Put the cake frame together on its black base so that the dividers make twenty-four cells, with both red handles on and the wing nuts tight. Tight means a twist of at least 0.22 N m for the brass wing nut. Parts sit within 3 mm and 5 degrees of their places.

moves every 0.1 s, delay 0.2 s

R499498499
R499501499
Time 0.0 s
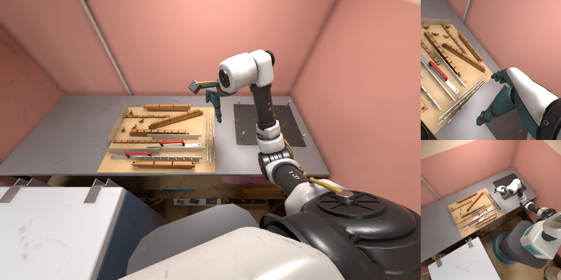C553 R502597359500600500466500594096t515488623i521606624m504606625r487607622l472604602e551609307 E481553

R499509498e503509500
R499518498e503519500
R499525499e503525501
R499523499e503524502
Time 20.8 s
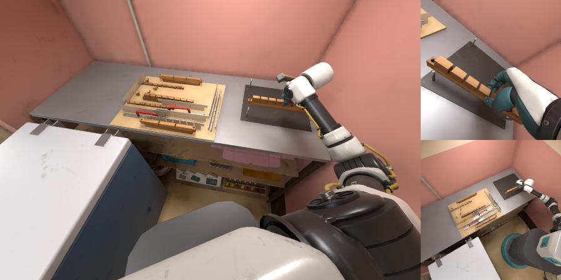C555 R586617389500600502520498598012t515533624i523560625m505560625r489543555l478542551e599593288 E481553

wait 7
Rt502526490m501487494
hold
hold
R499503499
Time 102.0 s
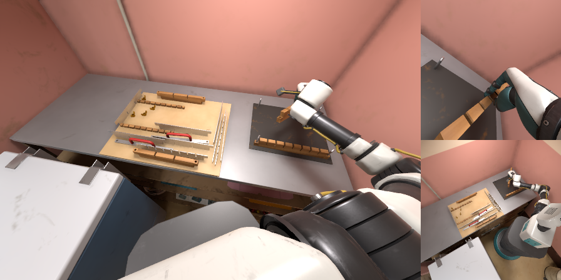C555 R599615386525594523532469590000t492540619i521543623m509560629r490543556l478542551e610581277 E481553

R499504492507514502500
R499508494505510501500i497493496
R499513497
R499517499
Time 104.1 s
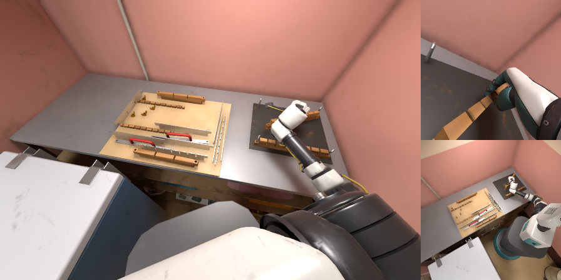C555 R599634383527592528554461574000t492541619i522543623m509560630r490543556l478542551e593609273 E481553

R490503493504500499500
R491504494
R493504495502500499500
R496504497
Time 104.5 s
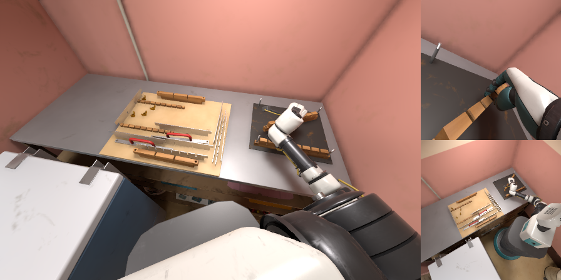C555 R596635381528590532554457573000t492541619i522543623m509560630r490543556l478542551e591611270 E481553

R498505498
R499505500
R499505500t524529489m496474486
Rt521517496i500503500m497485490r500499502l500499501
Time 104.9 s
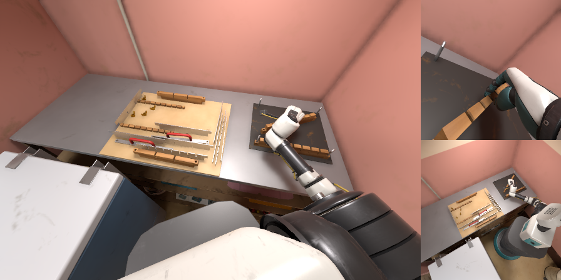C555 R594638380528590534554456572000t492541619i522543623m509561630r490543556l478542551e589614268 E481553

R499500499t516491504i503524504m499509497r500498506l501498505
Rt520469506i503536504m499524498r500498505
Rt518464505i502535501m499520497r500499507
Rt515470500i499522499m498519496r500499505l500500502
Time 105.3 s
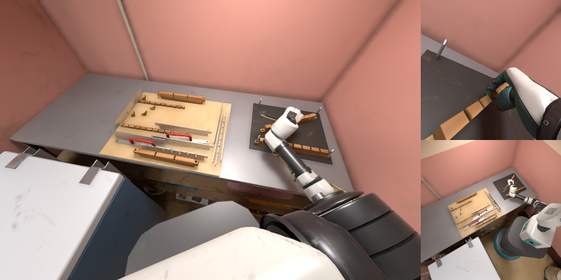C555 R594640380529590534554456572003t494540619i523551624m509565628r490542559l478541553e588614268 E481553

Rt507488499m498507497r500499503
Rt502499500i499503500m499502500r500500501l500500502
Rt499504501
hold
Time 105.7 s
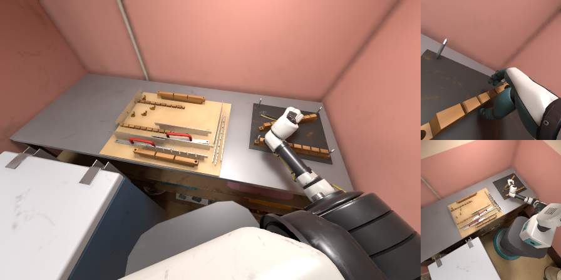C555 R594640380528590534554456572070t516503624i524587626m507589624r490540565l478540557e588614268 E481553

Rm500499500l500500501
hold
hold
R499476500l501499501
R498456501499498501500
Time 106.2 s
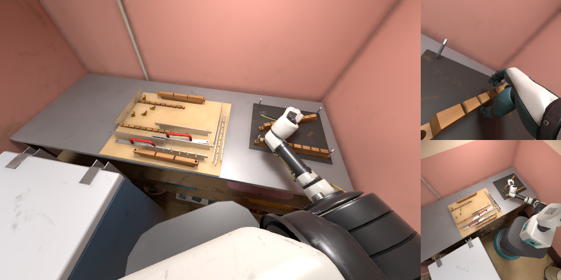C555 R594640380528590534554456572066t515507625i524587626m506587625r490540566l478540559e588614268 E481553

R494454504497492502500
R489469506495487503500t500504500i500496500m500494500
R485482508493484504500t500510500i500490500m500488500
R484491509493482504500i500490500m500488500
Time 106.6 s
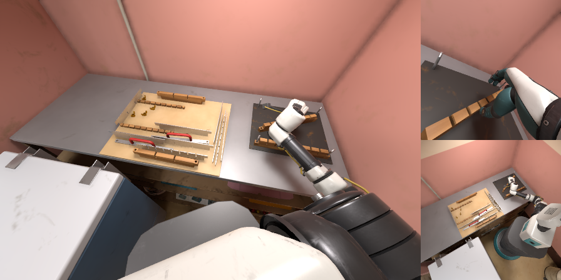C555 R594627381526591534551458575066t515507625i524587626m506587625r490540566l479539560e596607271 E481553

R484496510493482504500t500509500i500489500m500488500
R485498510493482503500t500510500i500489500m500495500
R485498510493482503500t500510500i500493500m500495500
R485498510492482502500t500504500i500495500m500496500
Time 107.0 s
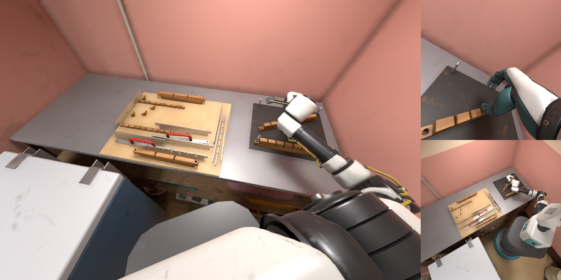C555 R586623385512595528531469590040t515518625i524574626m506572625r490540566l479539560e604595275 E481553

R485497510492483502500t500503499i500497499m500498499
R484498510492483501500i500499500m500499500
R484498510492482501500
R484498510493482500500i500501500
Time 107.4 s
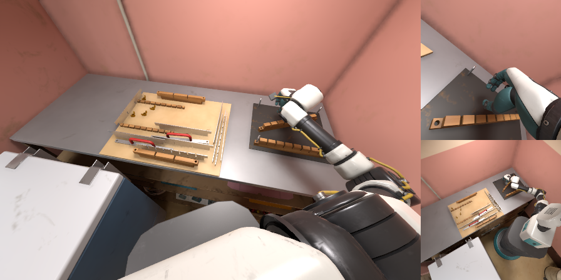C555 R581623388504598520511479597028t515525625i524567626m506568625r490540566l479539560e603594278 E481553

R484498510493482500500
R483499510492482499500
R483498510492482499500
R484498508493483499500
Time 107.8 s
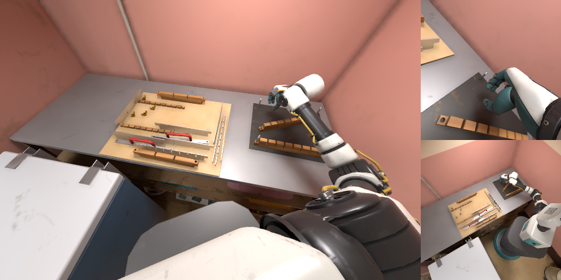C555 R575623392500599510486490598027t515526624i524567625m506568625r490540566l479539560e596597287 E481553

R490498505496489499500
hold
R499498498
hold
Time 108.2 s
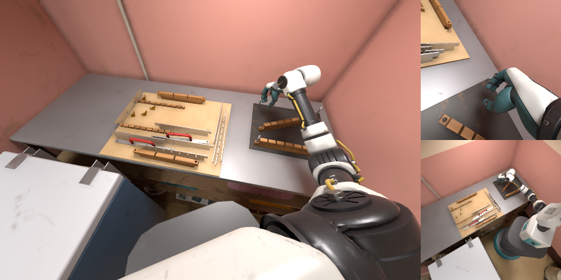C555 R569623395499600500464500593027t515526624i524568625m506568625r490540566l479539560e586599297 E481553

hold
B498498496
B494491485
B489483472
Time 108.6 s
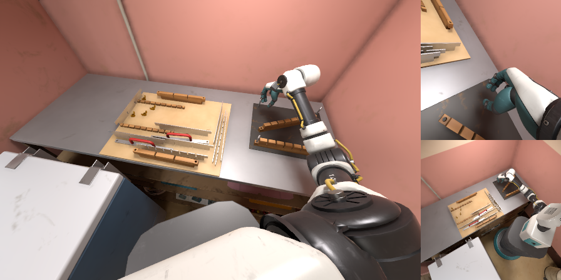C555 R569623395500600500464500593027t515526624i524568625m506568625r490540566l479539560e585600297 E481553

B485478464
B484477463
B487482471
R496497499500500500500 B494491485
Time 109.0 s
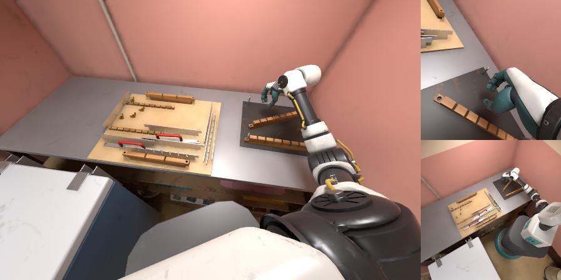C555 R570624394500600500464500593027t515526624i524568625m506568625r490540566l479539560e589599294 E481553

hold
R492497502
hold
hold
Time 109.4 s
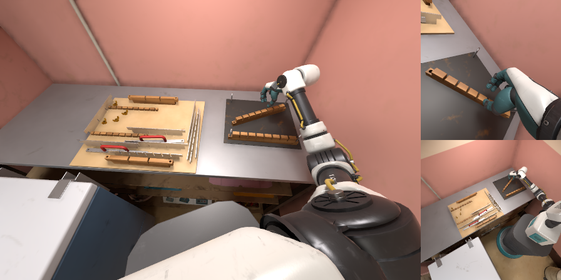C554 R568623395499600500464499593027t515526624i524568625m506568625r490540566l479539560e583600298 E481553

hold
hold
hold
hold
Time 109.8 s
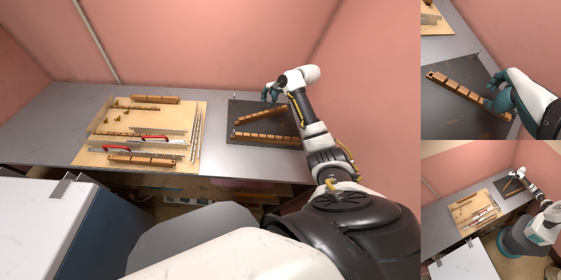C555 R569623395499600500464500593027t515526624i524568625m506568625r490540566l479539560e586599297 E481553

R496507499
R496516499
R497522498500499499500
R499520499
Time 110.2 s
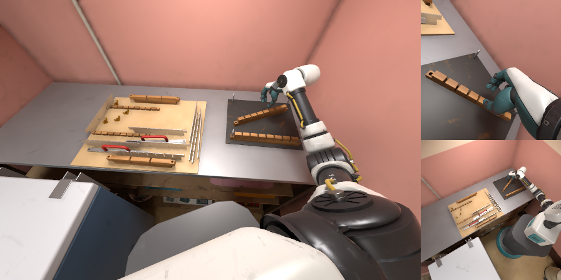C555 R569624395500600500464500593027t515526624i524568625m506568625r490540566l479539560e585600297 E481553

R499513499
hold
hold
hold
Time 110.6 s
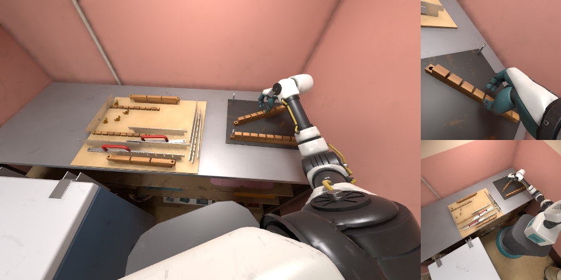C555 R568633395500600500463500593027t515526624i524568625m506568625r490540566l479539560e583603295 E481553

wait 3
R501503498
R501508498500501501500
R501510498
R499509499
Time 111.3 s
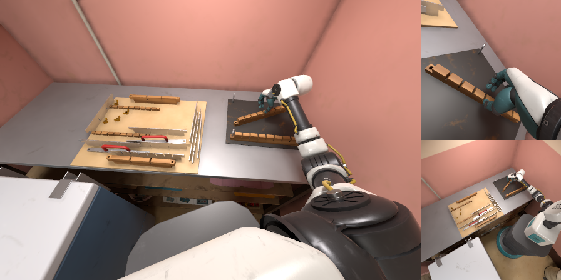C555 R568633395500600500463500593027t515526624i524568625m506568625r490540566l479539560e583603295 E481553

R499509499
R499508499
R500504499
hold
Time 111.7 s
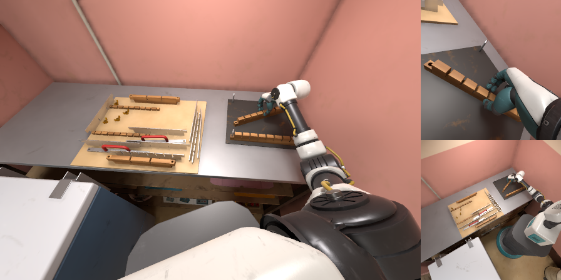C555 R568638395499600500464500593027t515526624i524568625m506568625r490540566l479539560e582605294 E481553

hold
R499498498t500504500i500495500m500495500
hold
Ri500495500m500495500
